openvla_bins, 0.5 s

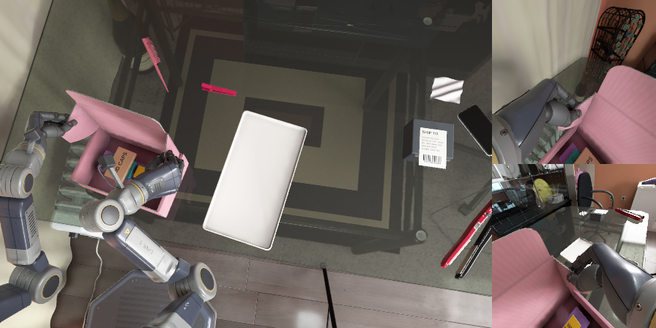R -194 -19 979, -7 -47 88, 99 -12 1, 0, tips 16 39 124, 21 53 126, 5 50 124, -12 47 121, -27 48 109. L -444 -108 1005, 52 -25 82, 66 72 -20, 0, tips 17 -39 124, 21 -53 126, 5 -51 124, -12 -48 120, -28 -48 109. Base. Camera 1919, -1 -27 -96

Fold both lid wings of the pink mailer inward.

108 171 147 173 144 127 0 128 127 128 128 128 128 128 128 128 128 128 128 128 128 128 119 176 146 173 142 119 1 127 129 129 128 128 128 128 127 129 128 128 128 128 128 128 128 128 128
